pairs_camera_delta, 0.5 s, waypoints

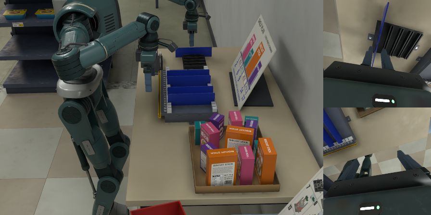R -39 -96 1502, 3 86 51, -8 51 -86, 110. L 156 -338 2241, 2 86 51, 1 51 -86, 24. Base. Camera 1797, -3 -86 -51

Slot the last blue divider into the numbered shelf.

L: position x=+3 y=+29 z=+18 rotation rx=+0.3 ry=+0.3 rz=+0.0 | base forward=+0 left=+0 turn_left=+0.0
